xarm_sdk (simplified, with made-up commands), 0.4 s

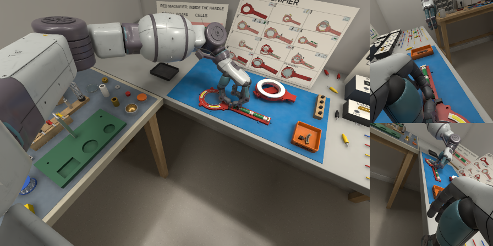R 540 -378 68, 1 19 -98, 39 90 18, 38, tips 21 29 153, 30 87 155, 6 87 154. L 692 80 12, -32 -15 -93, 1 99 -16, 0, tips 24 -43 133, 27 -70 135, 9 -56 79. Base. Camera 207 34 501, 53 27 -80, 46 -89 0
right.set_servo_cartesian([540.5, -378.1, 68.4, 169.5, -4.0, 157.2])
right.set_gripper_position(270)
right.move_thumb(21.3, 28.8, 153.3)
right.move_index(29.6, 87.1, 154.8)
right.move_middle(5.7, 87.1, 154.5)
left.set_servo_cartesian([692.4, 80.2, 12.4, -170.0, -18.5, 176.2])
left.set_gripper_position(0)
left.move_thumb(24.0, -43.2, 133.0)
left.move_index(27.4, -70.1, 135.3)
left.move_middle(8.8, -56.3, 78.7)
base.move(0.0, 0.0, 0.0)

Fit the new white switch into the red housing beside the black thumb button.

right.set_servo_cartesian([540.3, -378.2, 68.5, 169.5, -4.0, 157.2])
right.move_thumb(21.7, 29.4, 153.6)
right.move_index(29.6, 87.6, 154.8)
right.move_middle(5.7, 87.3, 154.5)
left.set_servo_cartesian([694.0, 81.8, 12.1, -173.0, -18.4, 177.2])
left.set_gripper_position(3)
left.move_thumb(24.8, -47.3, 130.9)
left.move_index(28.2, -65.3, 133.0)
left.move_middle(8.8, -56.4, 78.7)
